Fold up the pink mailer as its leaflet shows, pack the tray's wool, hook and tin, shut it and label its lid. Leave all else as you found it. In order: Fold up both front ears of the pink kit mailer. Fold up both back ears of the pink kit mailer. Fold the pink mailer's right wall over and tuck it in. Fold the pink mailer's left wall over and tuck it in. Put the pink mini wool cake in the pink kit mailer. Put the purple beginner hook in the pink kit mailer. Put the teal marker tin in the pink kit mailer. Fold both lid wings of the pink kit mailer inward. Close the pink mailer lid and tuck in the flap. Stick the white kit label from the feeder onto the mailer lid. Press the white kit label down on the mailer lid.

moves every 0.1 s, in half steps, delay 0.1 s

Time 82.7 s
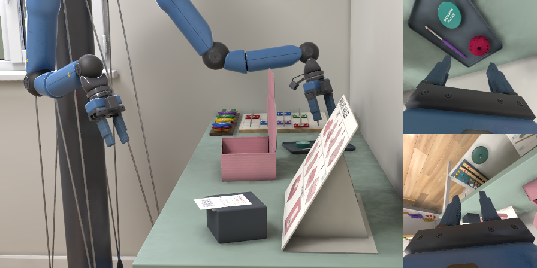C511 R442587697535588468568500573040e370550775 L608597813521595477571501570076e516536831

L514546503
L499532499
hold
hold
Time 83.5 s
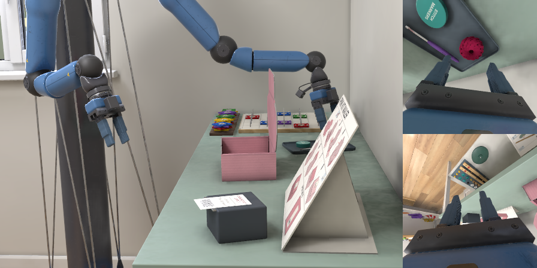C511 R442587697535588468568500573040e370550775 L610603814522595478571500570076e518534831

L501500496
hold
hold
hold
L501514501
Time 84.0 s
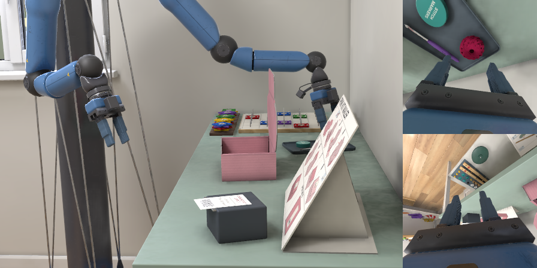C511 R442587697535588468568500573040e370550775 L610603813522595478571500570076e519534831

L501530504
L500538503
L500538500
L500538500
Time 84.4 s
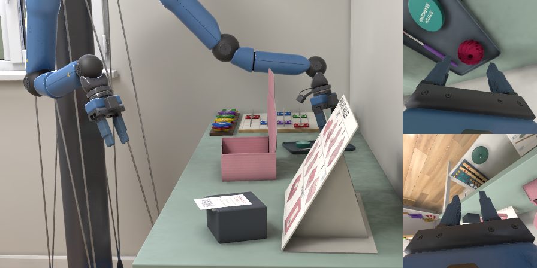C511 R442587697535588468568500573040e370550775 L610610814522595478571500570076e521532831

L500532500
L499520501
hold
hold
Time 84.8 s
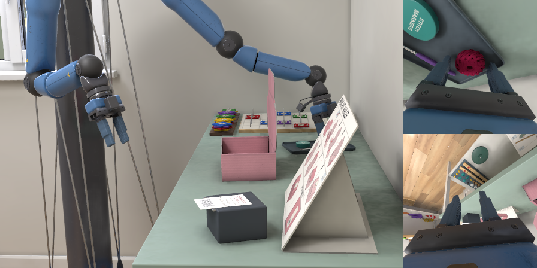C511 R442587697535588468568500573040e370550775 L610616814522595478571500570076e524530831

L500498500500500500497
hold
hold
hold
L500500500500500500497
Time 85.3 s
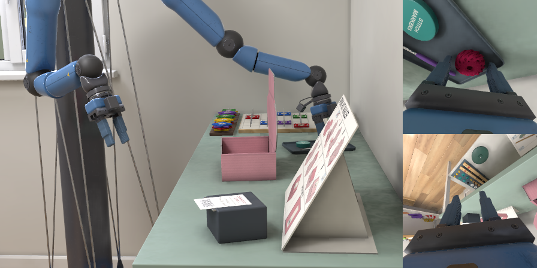C511 R442587697535588468568500573040e370550775 L610616814522595478571500570073e524530831

hold
L500498500500500500497
hold
L500500500500500500497
